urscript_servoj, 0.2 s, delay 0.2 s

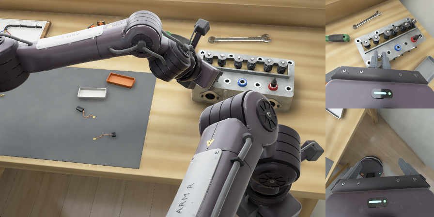R joints 134 26 -136 79 -76 42 132, 565 -242 165, 0 0 -100, 0 -100 0, 110. L joints 83 13 -70 51 -60 -43 116, 779 103 84, 67 10 -74, 15 -99 1, 11. Torso joints 637. Camera 286 -410 875, 34 51 -79, 80 -60 -4
servoj([2.3434, 0.4537, -2.3738, 1.3779, -1.3248, 0.7369, 2.3053]) # right
rq_move(0) # right
servoj([1.4411, 0.2247, -1.2176, 0.8885, -1.0471, -0.7577, 2.0228]) # left
rq_move(230) # left
set_torso([0.637])

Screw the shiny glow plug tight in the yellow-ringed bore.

servoj([2.3450, 0.4548, -2.3729, 1.3810, -1.3253, 0.7357, 2.3068]) # right
servoj([1.4214, 0.3781, -1.2305, 1.0137, -0.9647, -0.4738, 1.6859]) # left
rq_move(255) # left
